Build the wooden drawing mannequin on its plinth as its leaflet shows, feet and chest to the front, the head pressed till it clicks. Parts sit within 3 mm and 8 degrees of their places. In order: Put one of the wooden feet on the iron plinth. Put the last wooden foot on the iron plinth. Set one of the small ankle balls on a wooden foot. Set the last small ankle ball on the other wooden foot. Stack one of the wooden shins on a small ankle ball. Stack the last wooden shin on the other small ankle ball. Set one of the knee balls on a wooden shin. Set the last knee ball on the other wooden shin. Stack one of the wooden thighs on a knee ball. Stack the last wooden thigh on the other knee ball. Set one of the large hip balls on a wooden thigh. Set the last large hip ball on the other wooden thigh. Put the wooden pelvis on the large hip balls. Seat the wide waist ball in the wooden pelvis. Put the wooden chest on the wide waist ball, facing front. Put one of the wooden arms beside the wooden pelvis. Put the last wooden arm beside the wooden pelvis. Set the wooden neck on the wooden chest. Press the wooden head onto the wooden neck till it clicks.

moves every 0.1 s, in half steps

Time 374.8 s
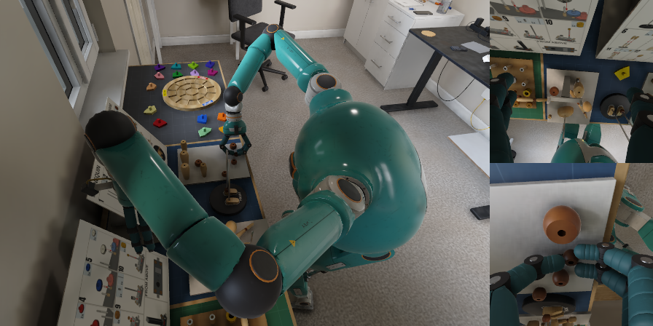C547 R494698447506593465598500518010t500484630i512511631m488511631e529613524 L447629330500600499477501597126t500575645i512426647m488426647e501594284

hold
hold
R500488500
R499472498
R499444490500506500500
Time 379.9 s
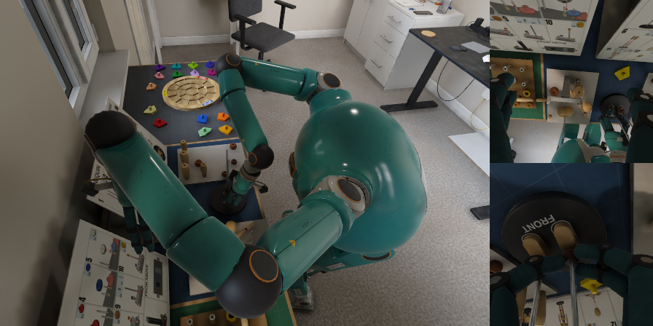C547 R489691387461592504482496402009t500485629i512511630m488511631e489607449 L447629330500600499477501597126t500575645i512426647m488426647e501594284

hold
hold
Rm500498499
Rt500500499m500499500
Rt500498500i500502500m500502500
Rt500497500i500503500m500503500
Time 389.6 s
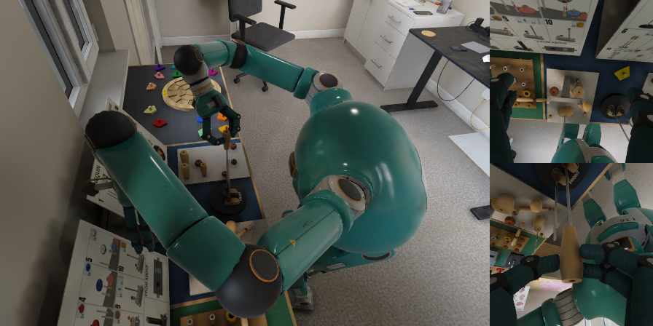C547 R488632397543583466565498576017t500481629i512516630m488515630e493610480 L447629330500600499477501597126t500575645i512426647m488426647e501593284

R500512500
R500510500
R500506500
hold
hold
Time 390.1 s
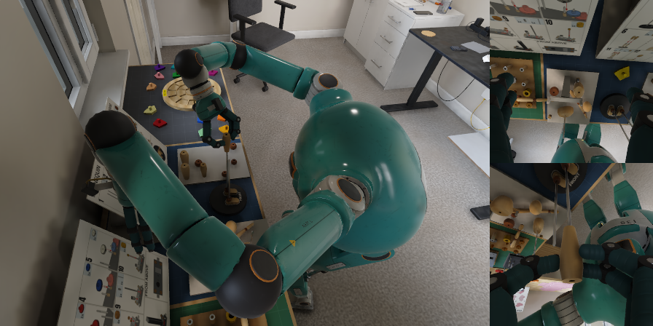C547 R488635397543583466565498576017t500481629i512516630m488515630e492611480 L447629330500600499477501597126t500575645i512426647m488426647e501594284

R500516500
R500536500
R500558500e501528515
R500574500i500497499m500499500e501534516
R501590502e498550513
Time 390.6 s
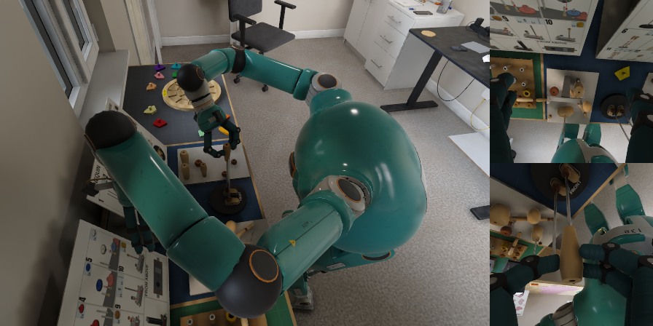C547 R488647397543583466565498576017t500481629i512516630m488515631e492617483 L447629330500600499477501597126t500575645i512426647m488426647e501593284

R500602500e501554515
R500606500e502558512
R502598499498500501500e503554509
R502586499e501546504
R500560500
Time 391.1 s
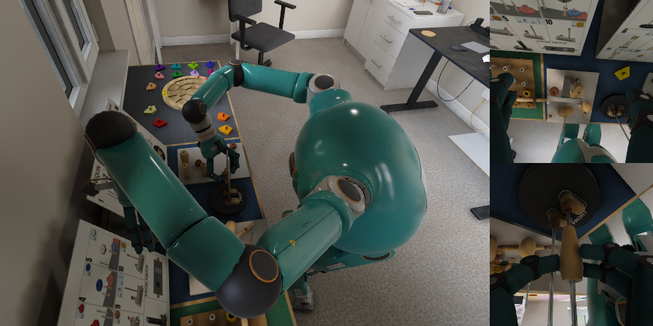C547 R488674397543583465565498576017t500481629i512516630m488515631e492632485 L447629330500600499477501597126t500575645i512426647m488426647e501594284

R500536500
R500520500
R500512500
R500508500
hold
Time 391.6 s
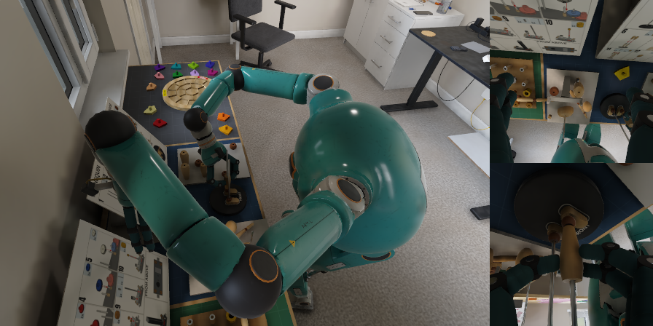C547 R488680397543583465565498576017t500481629i512516630m488515631e493636485 L447629330500600499477501597126t500575645i512426647m488426647e501594284

hold
hold
Rt500501500i500499499m500499500
Rt500501500i500499500m500499500
Rt500498500i500502500m500502500
Rt500497500i500503500m500503500
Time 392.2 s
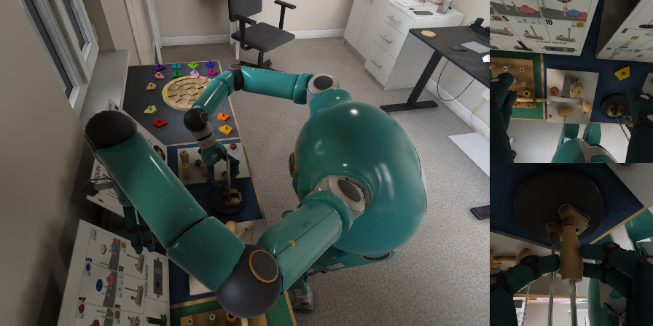C547 R488680397543583465565498576018t500480630i512516631m488515631e493636485 L447629330500600499477501597126t500575645i512426647m488426647e501594284

Rt500495500i500505500m500505500
Ri500505500m500506500
Rt500498500
hold
Rt500501500m500501499
hold
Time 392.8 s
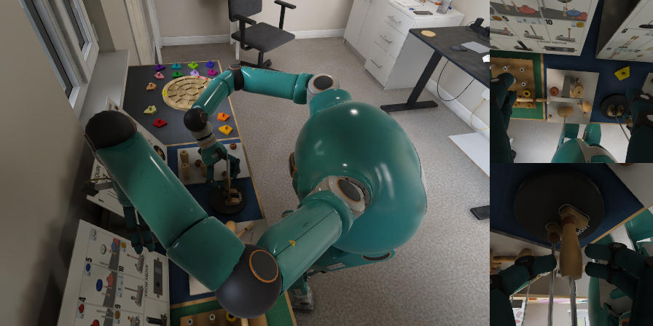C547 R488680397543583465565498576028t500476630i512522631m488522631e493636485 L447629330500600499477501597126t500575645i512426647m488426647e501594284

hold
hold
R478488518500502500500t500497500i500503500m500503500
R459478535500508500500
R459478537500530500500i500503500e521484544
R470486531498550501500e530484560
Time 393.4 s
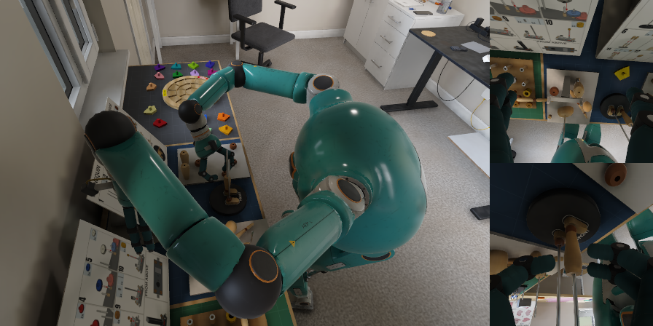C547 R482677403539583461573498569033t500474630i512524631m488525630e495634490 L447629330500600499477501597126t500575645i512426647m488426647e501594284

R477490526497560499500m500501500e536486564
R482494521497562499500e540488563
R483494518498562501500e540484556
R483496518498562501500e537482547
R483498518498562501500e535482541
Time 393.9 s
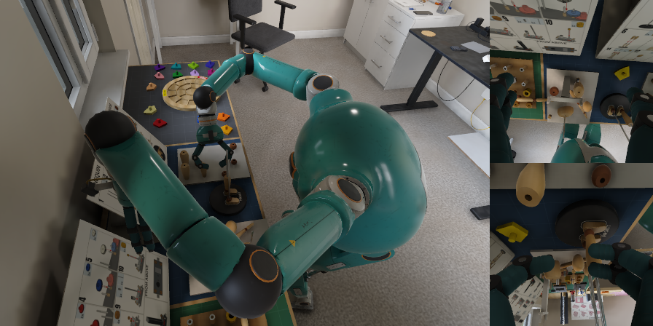C547 R475675409510582444599499517035t500474630i512525631m488525631e505629506 L447629330500600499477501597126t500575645i512426647m488426647e501594284

R483498518498562501500e533480536
R483498518498562501500e528478529
R482500516498560501500e521480520
R480504517498560501500
R479508520498560501500
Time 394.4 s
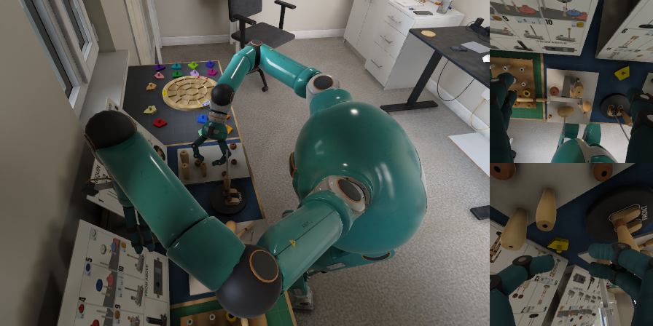C547 R469675414476581447591500459035t500474630i512525631m488525631e512624513 L447629330500600499477501597126t500575645i512426647m488426647e501594284

R474518523498548501500
R470522525498534501500
R480516515500518500500
R494506506
hold
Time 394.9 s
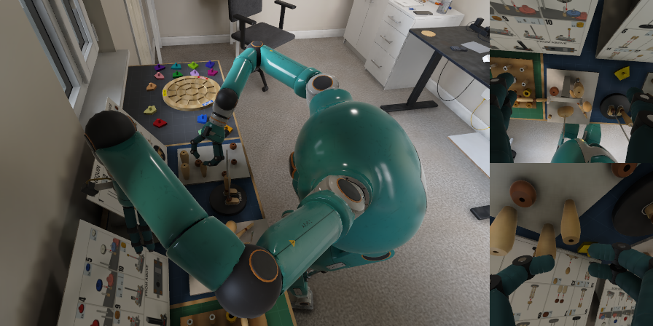C547 R464679419462581455577500436035t500474630i512525631m488525631e513626514 L447629330500600499477501597126t500575645i512426647m488426647e501594284

hold
R502514499
R501530497
R501540497
R502542499
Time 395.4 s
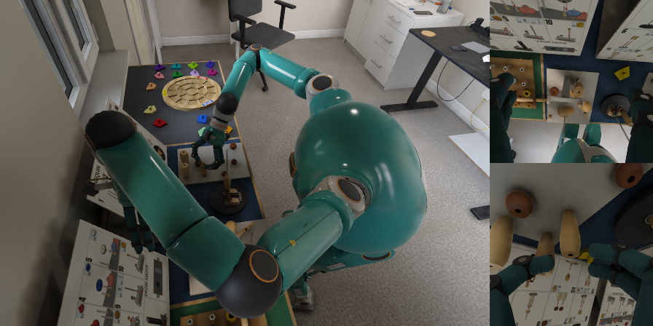C547 R464684418462581455577500436035t500474630i512525631m488525631e512630514 L447629330500600499477501597126t500575645i512426647m488426647e501594284

R502532499
R500518500
R500510500
R500508500
hold
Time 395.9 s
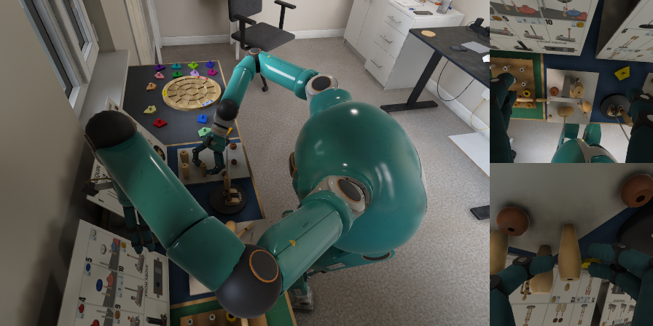C547 R464690418462581455577500436035t500474630i512525631m488525631e512633514 L447629330500600499477501597126t500575645i512426647m488426647e501594284

hold
hold
Rt500506500i500495500m500495500
hold
Ri500495500m500495500
Ri500495500m500495500
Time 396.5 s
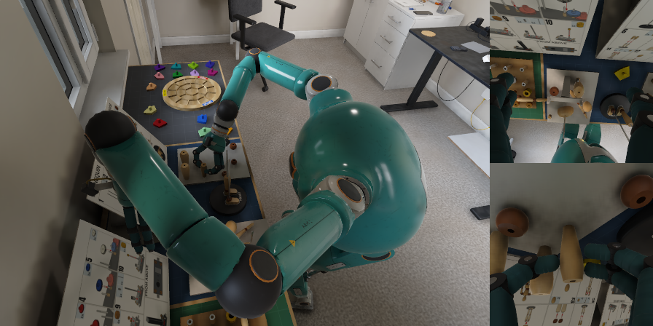C547 R464690418462581455577500436024t500479630i512520631m488521630e512633514 L447629330500600499477501597126t500575645i512426647m488426647e501594284

Rt500502500i500495500m500495500
Ri500495500m500495500
Rt500503500i500495500m500495500
Rt500499500i500495500m500499500
Rt500501498i500499499m500499499
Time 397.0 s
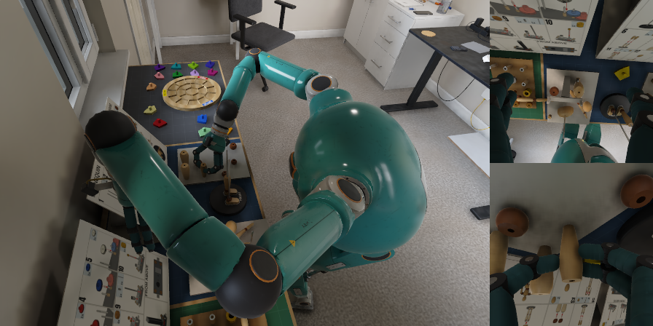C547 R464690418462581455577500436019t500479630i512515631m488516631e512633514 L447629330500600499477501597126t500575645i512426647m488426647e501594284

Rt500502498m500499499
hold
Rt500503499i500498499
Rm500498500
hold
